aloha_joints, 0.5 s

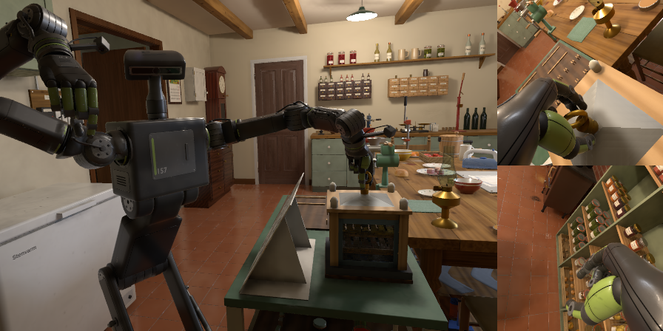R joints 11 118 24 109 112 -78 29, 376 -358 487, 0 0 -100, 100 0 0, 22, tips 15 21 124, 15 72 125, 6 43 74, -10 40 66, -21 39 60. L joints 105 40 -108 71 74 -109 127, 550 396 265, 2 1 -100, 22 -97 0, 37, tips 15 -21 125, 24 -73 126, 6 -73 125, -10 -41 65, -22 -39 59. Torso joints 435. Base. Camera 1014 -582 514, -70 70 -17, 71 70 -4
[1.838, 0.706, -1.888, 1.236, 1.292, -1.910, 2.218, 0.39, 0.015, -0.021, 0.125, 0.024, -0.073, 0.126, 0.006, -0.073, 0.125, -0.010, -0.041, 0.065, -0.022, -0.039, 0.059, 0.189, 2.054, 0.426, 1.911, 1.957, -1.362, 0.509, 0.23, 0.015, 0.021, 0.124, 0.015, 0.072, 0.125, 0.006, 0.043, 0.074, -0.010, 0.040, 0.066, -0.021, 0.039, 0.060, 0.435, 0.000, 0.000, 0.000]

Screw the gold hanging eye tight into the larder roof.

[1.866, 0.573, -2.032, 0.989, 1.507, -1.961, 2.406, 0.39, 0.015, -0.020, 0.125, 0.024, -0.073, 0.126, 0.007, -0.073, 0.125, -0.010, -0.041, 0.065, -0.021, -0.039, 0.059, 0.192, 2.051, 0.425, 1.913, 1.957, -1.363, 0.509, 0.22, 0.015, 0.021, 0.124, 0.015, 0.072, 0.125, 0.006, 0.043, 0.075, -0.010, 0.040, 0.066, -0.021, 0.039, 0.060, 0.436, 0.000, 0.000, 0.000]
